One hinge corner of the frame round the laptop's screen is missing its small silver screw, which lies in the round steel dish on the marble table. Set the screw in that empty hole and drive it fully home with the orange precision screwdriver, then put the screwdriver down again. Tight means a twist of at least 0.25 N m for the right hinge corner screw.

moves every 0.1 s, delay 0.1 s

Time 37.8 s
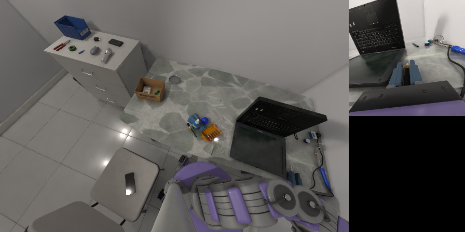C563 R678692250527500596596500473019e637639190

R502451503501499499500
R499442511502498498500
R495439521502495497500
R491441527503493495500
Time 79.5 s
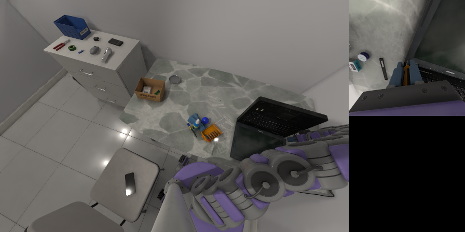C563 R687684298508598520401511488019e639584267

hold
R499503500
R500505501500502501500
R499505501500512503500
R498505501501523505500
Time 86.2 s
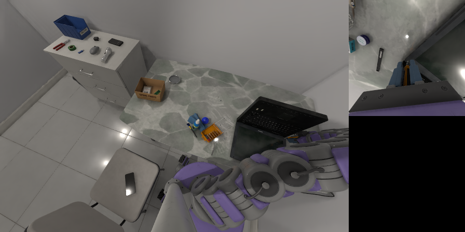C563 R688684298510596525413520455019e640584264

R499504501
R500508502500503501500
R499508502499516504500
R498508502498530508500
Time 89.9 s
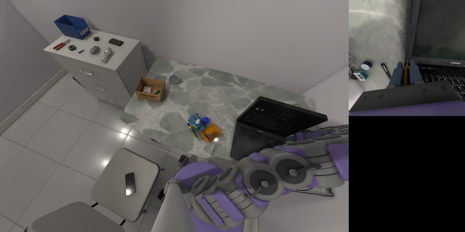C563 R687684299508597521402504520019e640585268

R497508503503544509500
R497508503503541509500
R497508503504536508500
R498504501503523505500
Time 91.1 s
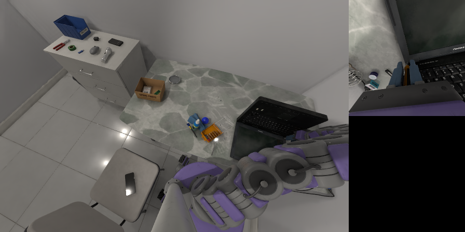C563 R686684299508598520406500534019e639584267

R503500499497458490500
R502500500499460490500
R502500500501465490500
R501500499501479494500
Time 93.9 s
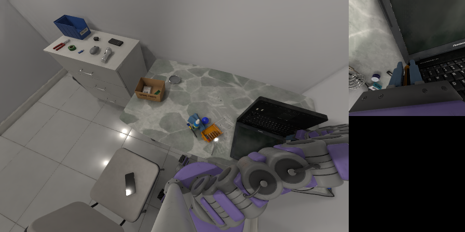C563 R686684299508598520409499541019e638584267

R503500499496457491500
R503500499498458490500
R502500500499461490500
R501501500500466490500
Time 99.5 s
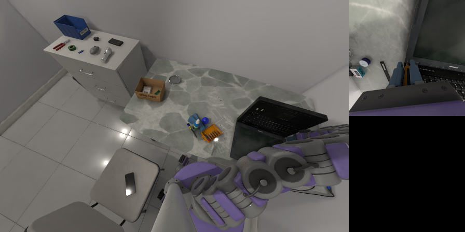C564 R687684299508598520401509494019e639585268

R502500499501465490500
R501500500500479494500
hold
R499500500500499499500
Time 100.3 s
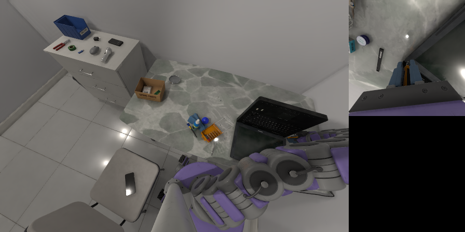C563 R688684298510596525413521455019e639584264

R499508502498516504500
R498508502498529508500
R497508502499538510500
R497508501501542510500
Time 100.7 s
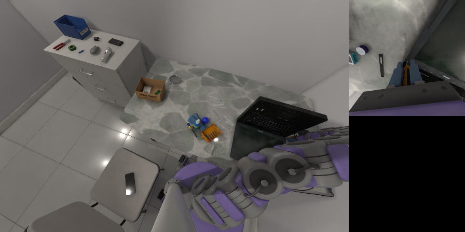C563 R688684299508597522403513481019e640585267

R496508501502544509500
R496508502503545509500
R496508503503545510500
R497508503504544510500e496511506
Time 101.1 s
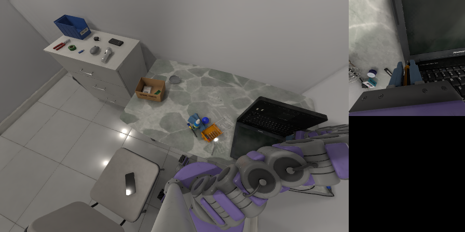C563 R687684299509598520410499543019e639585268

R497508503504541509500
R497508503504537507500
R498505501503523504500
R499501500501507502500
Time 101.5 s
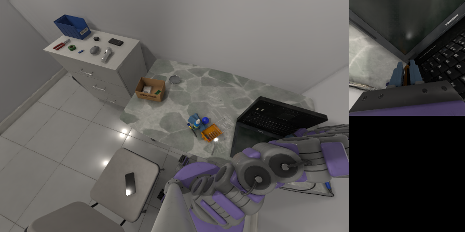C563 R686684300510597521446487583019e637586268

R500501499498488499500
R501500498495473495500
R501501498495464492500
R502501498496459492500
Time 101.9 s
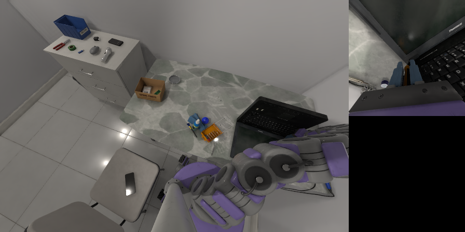C563 R685684299508598520426492567019e637585268

R502501498496457492500
R502500499496456491500
R502500499497457490500
R502500499497458490500
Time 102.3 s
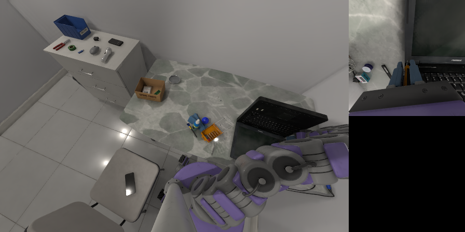C563 R687684299508598520401506510019e638585268

R502500500499461490500
R502501500500466490500
R501504500501479494500
R501507501500494498500
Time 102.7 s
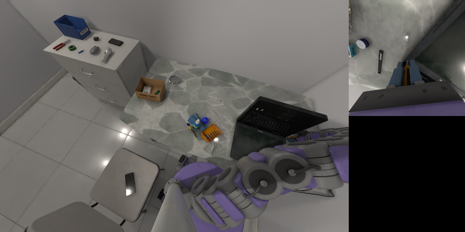C563 R688684299510596525411520458019e639585265

R500508501499513504500
R498508502498529508500
R497508502498538510500
R497508501500542510500
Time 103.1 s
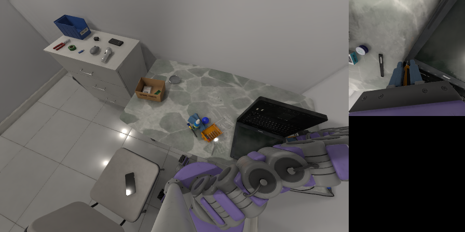C563 R688684299508597522403513481019e640586267

R496508501503545509500
R496508501503546509500
R496508502503545510500
R497508502503544510500
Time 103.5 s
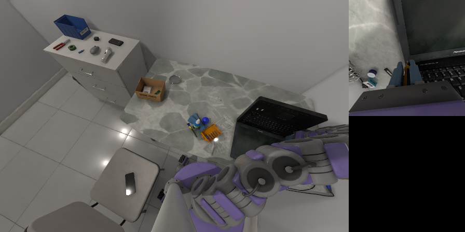C563 R687684299509597521410499543019e639585268

R497508503504541509500
R497508503504536508500
R498508502503523505500
hold
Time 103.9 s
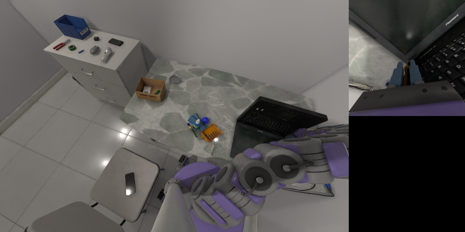C563 R686684300510597521446487583019e637586268

hold
hold
R499504501
R500501500499499501500
R500500499497487498500
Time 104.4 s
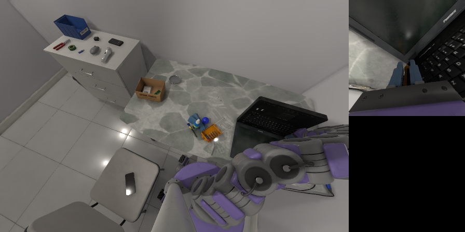C563 R685684300510597522448486584019e637585267

R501501498496473495500
R501501498496464493500
R502501498496460492500
R502500499496457491500
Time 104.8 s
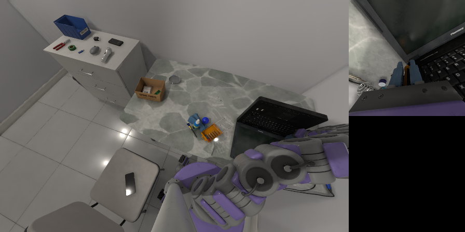C563 R686684299508598520422494562019e638585268

R502500499496456491500
R503500499496457491500
R502500500497458490500
R502500500499461489500
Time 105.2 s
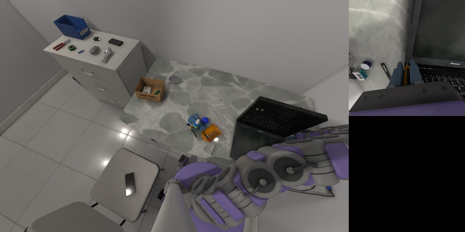C563 R687684299508598521400507502019e639585267

R502501500501465490500
R501504500501479494500
R501507501500495498500
R500508502498514504500
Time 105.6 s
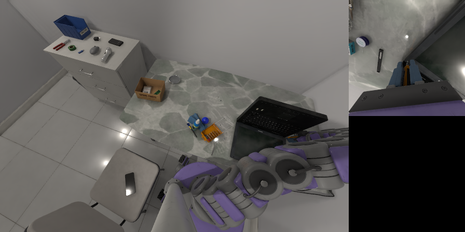C563 R688684299509596525412520457019e640585265

R499508502498529508500
R498508501499538509500
R497508501501542510500
R497508501502544510500
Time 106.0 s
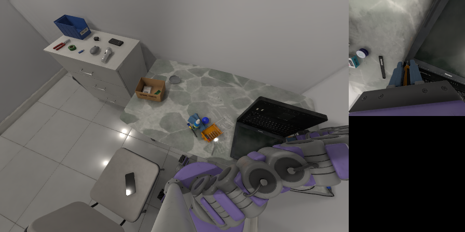C563 R688684299508597521401511488019e640586268

R496508502503546510500
R496508502503546509500e495509507
R497508503503544509500
R497508503504541509500
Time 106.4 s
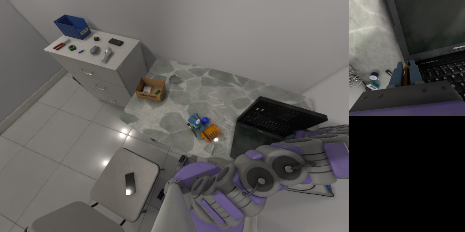C563 R686684299509597521414497551019e638586268

R498507503504536507500
R498504501502523505500
R499501500501507502500
R500501499498488498500
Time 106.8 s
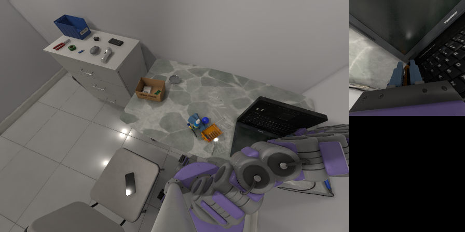C563 R686684300510597521447487584019e636586268

R501500498495473495500
R502500498495464493500
R502501498496459492500
R502500498496457491500
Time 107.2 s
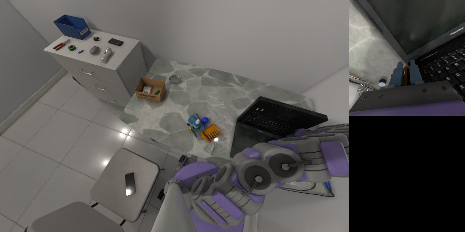C564 R686684299508598520422494562019e637586268

R502500499496456491500
R502500499496457491500
R502500499497458490500
R502500499499461490500
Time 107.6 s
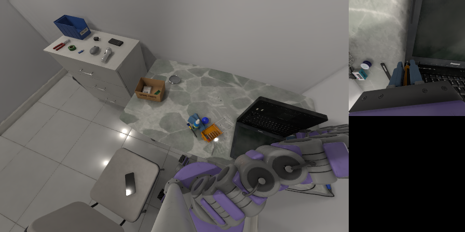C563 R687684299508598520400508502019e638585268

R502501500501466490500
R501500500501479494500
R500500500500492498500
hold
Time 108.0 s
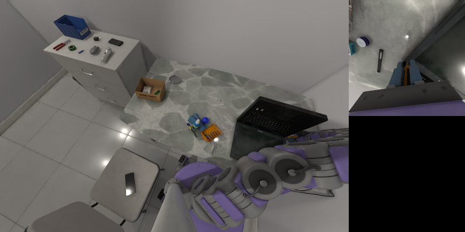C563 R688684299510596525412520457019e639585265

hold
hold
R500504501
R500507502499503500500
R499508502498515504500
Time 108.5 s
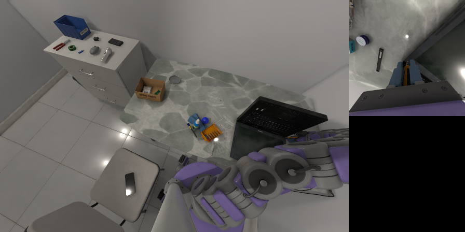C563 R688684299509596526413520455019e639585265

R499508502498529508500
R498508502499538510500
R497508501501542510500
R496508502503545509500
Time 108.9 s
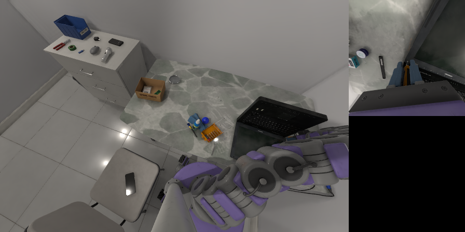C563 R688684299508597521401511488019e640586268

R496508502503545509500
R496508503503545510500
R497508503503544510500e495510507
R497508503504541509500e495510505
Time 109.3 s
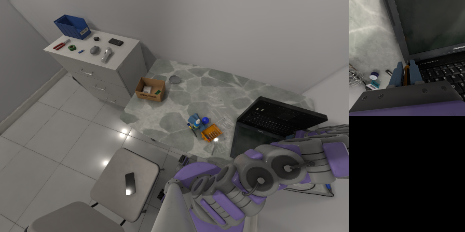C563 R687684299509598520414497550019e638586268

R497508503505536507500e495509502
R498505502503523505500
R499502501500507502500
R500501499498488499500
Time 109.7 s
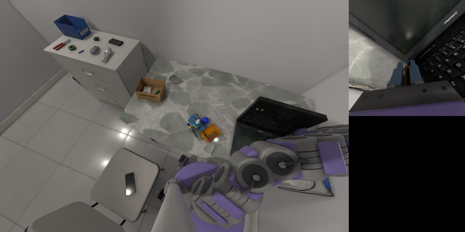C563 R686684300510597521447487584019e636587268

R501501498496473495500
R502501498495464493500
R502501498495460492500
R502501498496458492500
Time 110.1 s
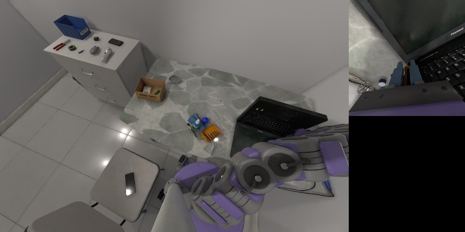C563 R686684299508598520421494561019e637586269

R503501499496456491500
R503501499497456491500
R502501500497458491500
R502501500499461490500
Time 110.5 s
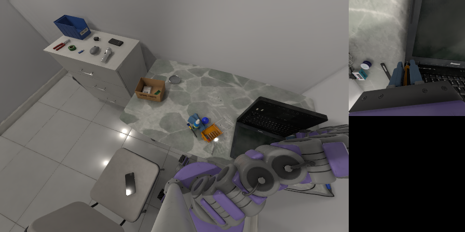C563 R687684299508598520400508502019e639586268

R501502500501465490500
R501504500501478493500
R501507501500495498500
R500508502498514504500
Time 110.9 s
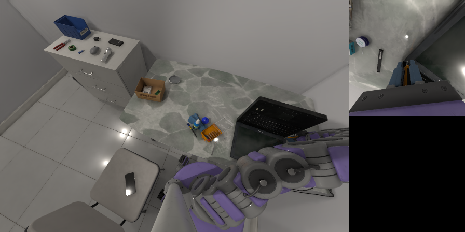C563 R688685299510596526412520456019e640585265

R499507502497529508500
R498508502499538510500
R497508501501542509500
R496508501502544509500
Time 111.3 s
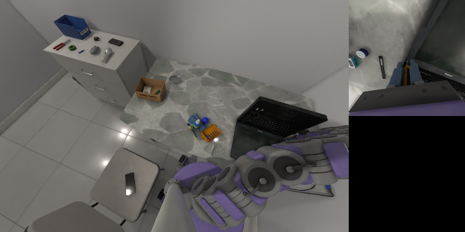C563 R688685299508597521401510488019e640586268

R496508502502545509500
R497508502503545510500
R497508503503544510500e493511507
R497508503504542509500
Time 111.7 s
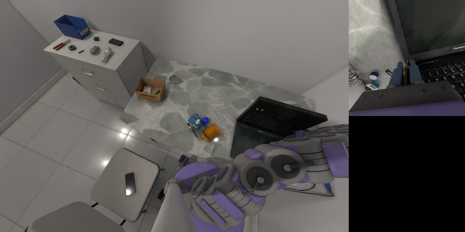C563 R687685299509598520413497550019e638586269

R497508503504537507500
R499508502503523505500
hold
hold
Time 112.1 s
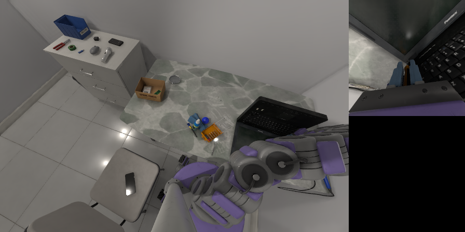C563 R686684300510597522447487584019e636587269

hold
R498503501500501501500
R498500501500498501500
R498499500498486498500
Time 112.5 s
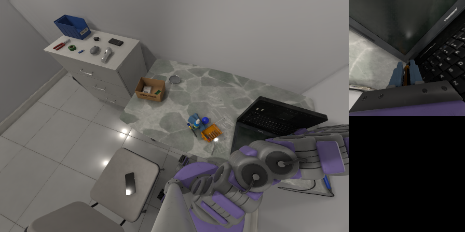C563 R686685300510597521449487585019e635587269

R499499499496472495500
R500499499495463494500
R500499499496459493500
R500499499496457492500
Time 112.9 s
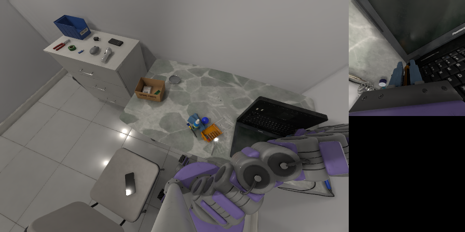C563 R686685299509598519422495562019e636586269

R500499499496456492500
R500499500497457492500
R500499500498458492500
R500499500499461491500
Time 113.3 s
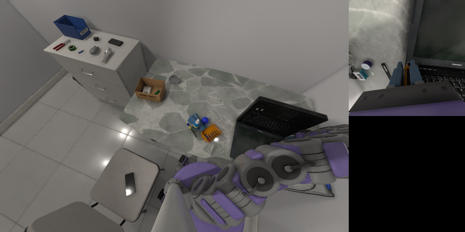C563 R687685299509598520400509502019e638586268

R499500500500465491500
R499502500500479495500
R498505501500495500500
R497505501499513505500
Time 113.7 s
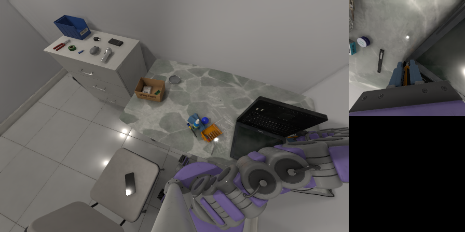C563 R688685299511596525412521457019e639585265

R496505501498528509500
R495505501499537511500
R495506500501542511500
R495506501502544511500
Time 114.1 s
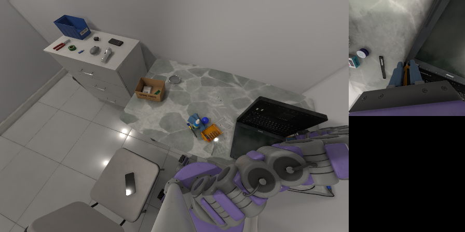C563 R688685299509597522401512489019e639586268

R495506501503545510500
R495506501503544510500e495510507
R495505501503543510500
R495505502503541509500
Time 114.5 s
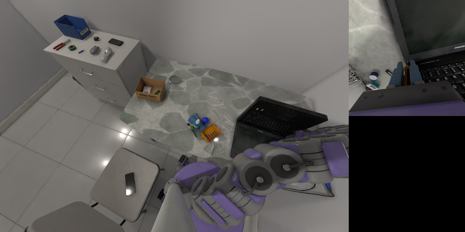C563 R686685300509597521414497551019e637587269

R496505501504536508500
R497502500502522506500
R498499498500506503500
R499499497497488499500
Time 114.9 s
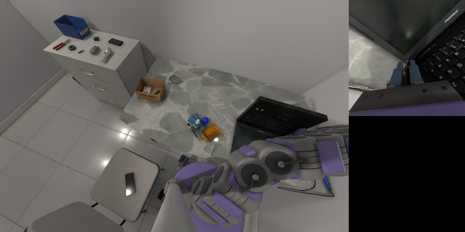C563 R685685300510597522447486584019e635587268

R500499497495473496500
R500499497494464494500
R501499497495460492500
R501499497495457492500
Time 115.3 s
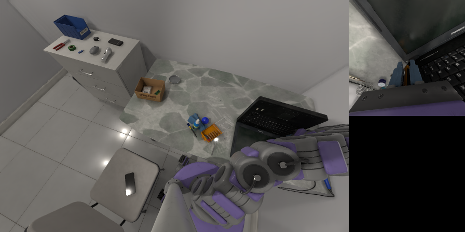C564 R686685299508598520422494562019e636587268

R501499497495456492500
R501499498496457491500
R501499498497458491500
R501499498498461490500
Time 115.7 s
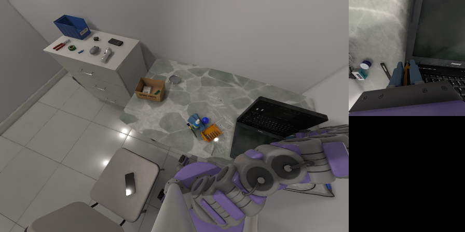C564 R687685299508597521400508502019e638586267

R501499498500466491500
R500499498500479494500
hold
R499499498499499500500
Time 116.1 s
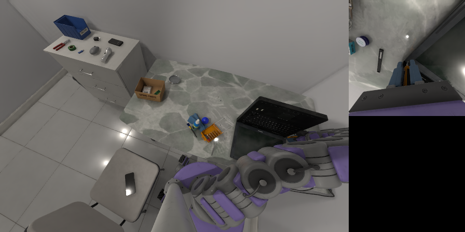C564 R688685299510596526412521457019e638585264

hold
hold
R499497499
R499495499
